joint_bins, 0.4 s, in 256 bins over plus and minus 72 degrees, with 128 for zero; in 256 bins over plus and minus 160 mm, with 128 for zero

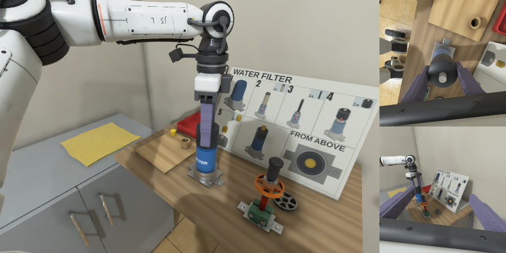R joints 68 134 -41 121 7 55 -49, 317 -306 381, 66 74 -14, 71 -68 -20, 128. L joints 133 37 -123 84 -56 90 149, 495 242 146, 1 0 -100, 93 36 1, 59. Torso joints 260. Base. Head 35 30. Camera 144 52 395, 71 50 -49, 58 -82 0

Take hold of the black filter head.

128 128 128 128 128 128 128 255 123 130 136 128 123 132 84 107 128 128 128 128 128 128
